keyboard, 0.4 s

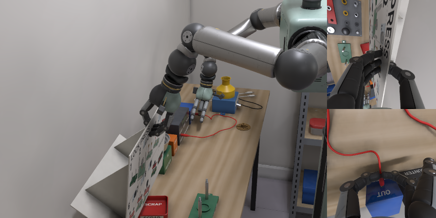R 143 1019 1975, -17 98 -14, -30 -18 -94, 0, tips 0 -11 129, 23 95 135, 0 7 131, -23 95 135. L -59 656 1206, -40 91 10, -88 -41 22, 0, tips 0 9 144, 23 -6 146, 0 -7 146, -23 -7 146. Base. Camera 1056, -2 44 90, 100 4 0

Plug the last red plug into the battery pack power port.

R> a5 r1 w2 x1
